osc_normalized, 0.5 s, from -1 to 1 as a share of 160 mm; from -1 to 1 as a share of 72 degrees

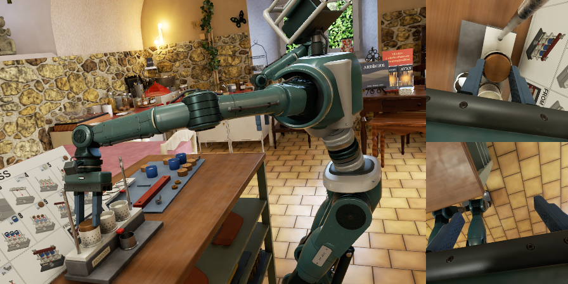R 349 -330 982, 0 0 -100, 0 -100 0, 110. L 493 643 980, -3 32 -95, 99 12 0, 39. Base. Camera -178 1201 1341, 45 -86 -25, -89 -43 -13

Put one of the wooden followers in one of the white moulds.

[0.000, 0.000, 0.000, 0.000, 0.000, 0.000, -1.00, -0.003, 0.003, -0.003, 0.001, -0.002, 0.000, 0.11, 0.000, 0.000, 0.000]
